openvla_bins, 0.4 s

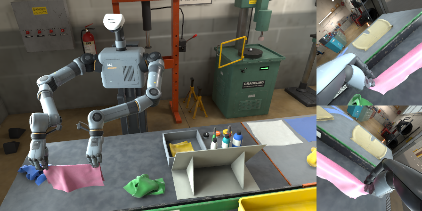R -536 290 1088, 4 87 50, 3 49 -87, 0, tips 16 37 124, 24 51 125, 6 50 124, -14 43 56. L -301 278 1093, 3 87 49, -4 -49 87, 0, tips 17 -36 125, 24 -51 125, 6 -49 124, -14 -42 56. Base. Camera 1782, -4 -87 -50

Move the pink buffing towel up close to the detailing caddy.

141 114 155 128 140 135 0 128 128 128 128 128 128 128 128 128 128 128 128 140 119 145 129 140 134 0 128 128 128 128 128 128 128 128 128 128 128 128 128 128 128
